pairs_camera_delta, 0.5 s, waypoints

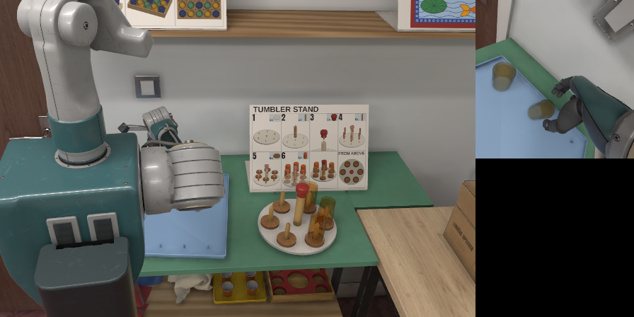R -276 -3 1496, -1 84 55, -21 -54 82, 60, tips 15 9 124, 24 84 126, 6 84 125, -10 41 66, -22 40 59. Base. Camera 1867, 4 -83 -56

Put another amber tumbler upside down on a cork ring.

position x=+1 y=+29 z=+19 grip=+1 thumb thumb_x=+0 thumb_y=+0 thumb_z=+0 index index_x=+0 index_y=+0 index_z=+0 middle middle_x=+0 middle_y=+0 middle_z=+0 ring ring_x=+0 ring_y=+0 ring_z=+0 little little_x=+0 little_y=+0 little_z=-1 | base forward=+0 left=+0 turn_left=+0.0
